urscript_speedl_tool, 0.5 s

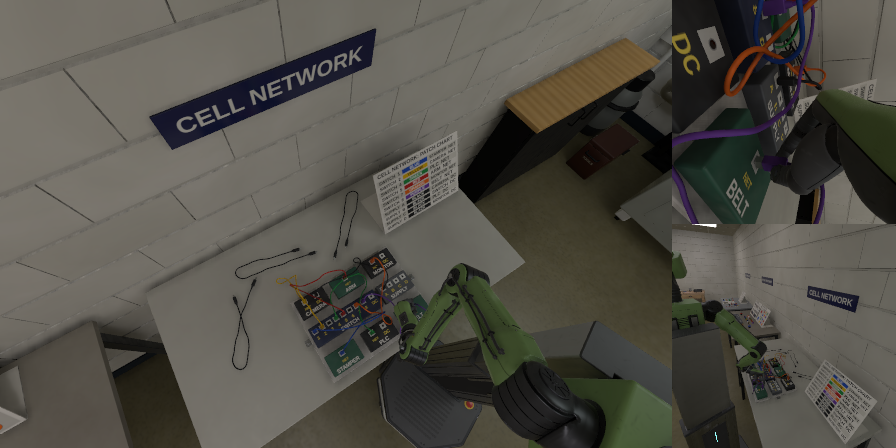R 307 1192 222, 58 68 45, -59 -4 81, 0, tips 15 35 124, 16 55 125, 7 45 63, -10 43 56. Base. Camera 2116, 2 91 42, 100 -2 0

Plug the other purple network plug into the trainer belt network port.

speedl(in_tool([0.009, -0.010, 0.009, 0.03, 0.00, 0.01]), a=5)
rq_move(254)
set_thumb([0.000, 0.004, -0.002])
set_index([0.000, -0.006, -0.004])
set_middle([0.000, 0.000, 0.000])
set_ring([0.000, 0.000, 0.000])
set_base([0.000, 0.000, 0.000])
